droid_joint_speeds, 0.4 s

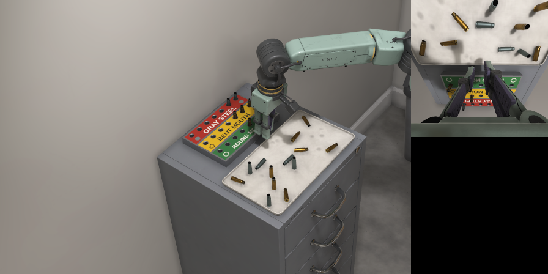R joints 55 98 -81 107 -86 92 -127, 734 -7 855, 13 0 -99, 0 100 0, 19. Torso joints 577. Base. Camera -59 950 1998, 54 -50 -68, -74 -66 -10

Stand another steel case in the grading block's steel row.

[0.37, -0.02, 0.17, 0.97, -0.08, -0.06, 0.61, 0.85, 0.004, 0.000, 0.000, 0.000]
